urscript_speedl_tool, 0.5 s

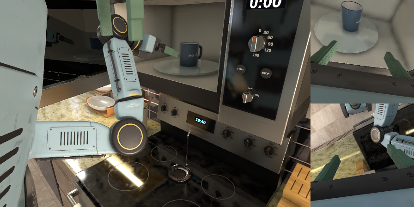R -61 20 359, 0 100 0, -53 0 85, 110. L 25 116 738, 70 39 60, 65 1 -76, 110. Camera 749, -1 39 92, 100 2 0

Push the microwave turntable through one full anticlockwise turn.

halt
